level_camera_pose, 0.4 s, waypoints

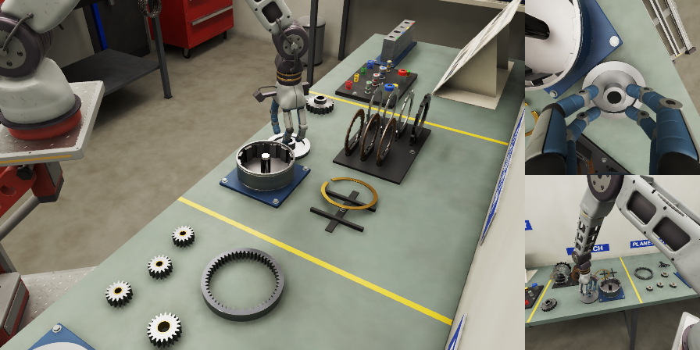R 59 593 937, 0 100 0, -36 0 93, 38, tips 18 -27 147, 18 27 146, -18 27 146, -18 -27 146. Base. Camera 1524, -1 62 79, 100 1 0
R515648484500600500464500593038t500500500i500500500m500500500r500500500 B500500500

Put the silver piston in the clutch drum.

R515655485500600500464500593038i500499499m500499499r500501499
